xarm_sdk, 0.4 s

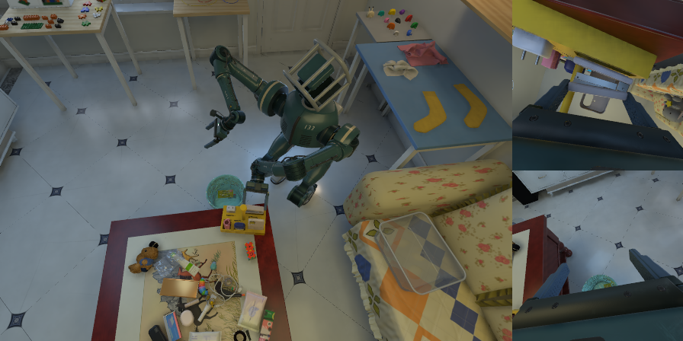R 410 -332 748, 52 -53 -67, -71 -71 1, 110. L 481 59 596, 77 55 -33, -61 78 -14, 97. Base. Camera 864 367 1738, -41 -33 -85, -67 74 3
right.set_servo_cartesian([410.5, -331.5, 748.2, 179.5, -48.0, -44.7])
right.set_gripper_position(849)
left.set_servo_cartesian([481.4, 59.2, 595.6, -156.7, 69.0, -119.8])
left.set_gripper_position(750)
base.move(0.0, 0.0, 0.0)

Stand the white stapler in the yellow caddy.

right.set_servo_cartesian([410.4, -331.5, 748.3, 179.5, -48.0, -44.7])
left.set_servo_cartesian([482.0, 58.3, 584.6, -156.7, 69.3, -119.3])
left.set_gripper_position(617)
base.move(0.1, 0.1, 0.0)
